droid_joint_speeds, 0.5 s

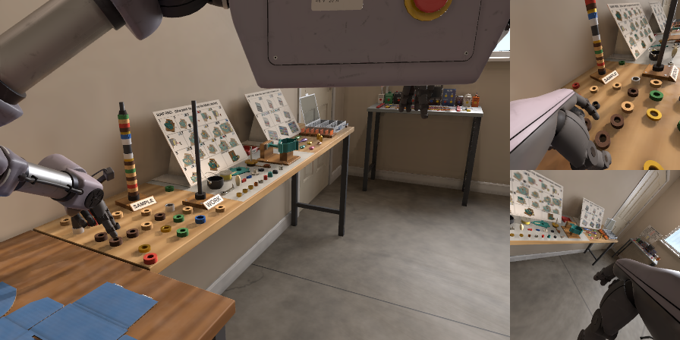R joints -39 132 134 18 -36 119, 465 -290 305, 0 0 -100, 100 0 0, 96, tips 15 -12 123, 26 105 124, 5 106 125, -16 106 122, -40 102 103. L joints -39 52 104 20 -23 70, 339 486 48, 16 -34 -93, -86 -50 4, 36, tips 15 -12 124, 24 -81 126, 5 -44 74, -11 -40 66, -27 -38 60. Torso joints 518. Base. Camera -471 116 445, 95 1 -30, 0 -100 -2

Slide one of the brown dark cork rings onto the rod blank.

[0.00, 0.00, 0.00, 0.00, 0.00, 0.00, 0.00, 0.000, 0.000, 0.000, 0.000, 0.000, 0.000, 0.000, 0.000, 0.000, 0.000, 0.000, 0.000, 0.000, 0.000, 0.000, 0.02, -0.03, -0.02, 0.03, -0.01, -0.06, 0.63, 0.000, 0.000, 0.000, 0.000, 0.000, 0.000, 0.000, 0.000, 0.000, 0.000, 0.000, 0.000, 0.000, 0.000, 0.000, 0.000, 0.000, 0.000, 0.000]
